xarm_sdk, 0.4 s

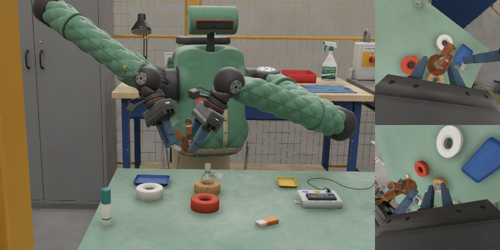R 714 -247 149, 45 29 -84, -72 -43 -54, 17. L 801 -199 165, 0 -53 -85, -98 -15 10, 50. Camera 2147 -403 549, -96 14 -23, 14 99 1
right.set_servo_cartesian([713.9, -247.0, 149.3, -147.6, 0.7, -58.6])
right.set_gripper_position(135)
left.set_servo_cartesian([800.5, -199.1, 165.2, 173.3, -31.1, -77.6])
left.set_gripper_position(385)

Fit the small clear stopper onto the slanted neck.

right.set_servo_cartesian([773.5, -270.1, 226.1, -135.1, -20.1, -51.9])
right.set_gripper_position(0)
left.set_servo_cartesian([802.8, -198.4, 165.9, 173.3, -31.0, -77.5])
left.set_gripper_position(309)
